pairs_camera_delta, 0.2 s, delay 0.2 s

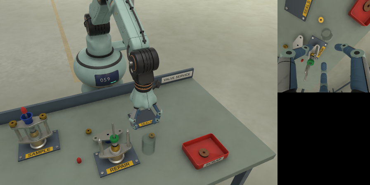R 15 103 797, 0 80 60, 38 56 -74, 69, tips 0 -42 147, 37 21 147, -36 21 147. Base. Camera 1566, 0 -79 -61

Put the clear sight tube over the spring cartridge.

position x=+26 y=+48 z=+46 rotation rx=-0.1 ry=+0.1 rz=-0.2 grip=+4 thumb thumb_x=+0 thumb_y=-2 thumb_z=+0 index index_x=+1 index_y=+1 index_z=+0 middle middle_x=-2 middle_y=+1 middle_z=+0
